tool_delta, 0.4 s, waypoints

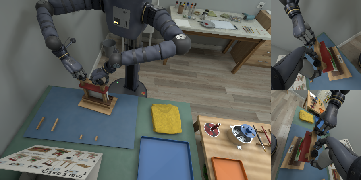R -301 626 568, -1 100 0, 85 1 -53, 44, tips 15 18 124, 24 76 125, 6 76 125, -10 40 65, -22 40 59. L -167 628 527, 0 100 0, 100 0 -8, 44, tips 15 -17 124, 24 -76 125, 7 -76 125, -10 -40 66, -21 -39 59. Base. Camera 922, 5 80 60, 100 -6 0

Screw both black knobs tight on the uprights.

R500500501500500436499t500500500i500499501m500500500r500500501l501499501 L502500501500500437499t500501500m500500500r500500500l501500500 B500500500
